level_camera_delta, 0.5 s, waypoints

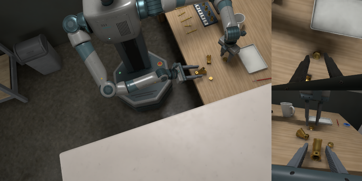R 122 1410 692, 89 41 21, 23 0 -97, 59. L 301 1409 775, 0 100 0, 57 0 -82, 48. Camera 1446, -19 91 38, 98 20 0

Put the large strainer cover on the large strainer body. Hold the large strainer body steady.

R514506503500500500460 L499513499500500500460
